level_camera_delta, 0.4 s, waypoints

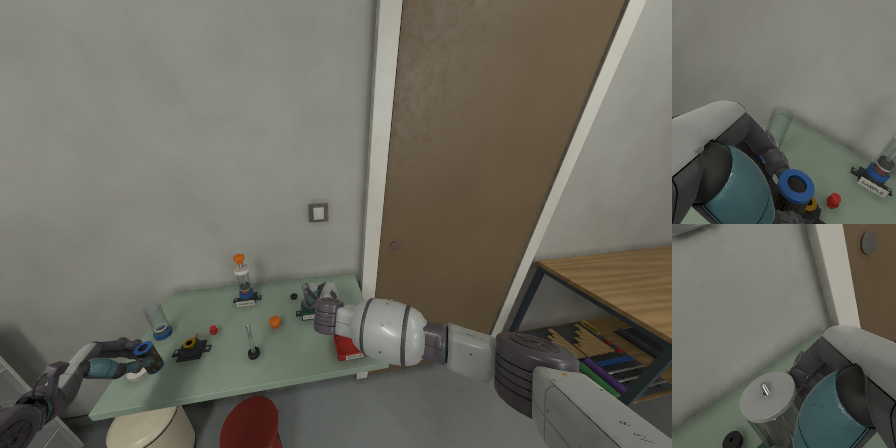R -94 622 675, -61 62 49, 62 0 78, 50, tips 21 21 153, 30 91 155, 6 92 154. L -504 553 384, 47 63 61, 79 1 -62, 28, tips 21 -31 153, 30 -82 154, 6 -78 154. Camera 707, 0 42 91, 100 0 0

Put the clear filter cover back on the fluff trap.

R501505500500500500485t501515497i499491498m500494499 L500500500500500500485t501486497i500510497m500506498
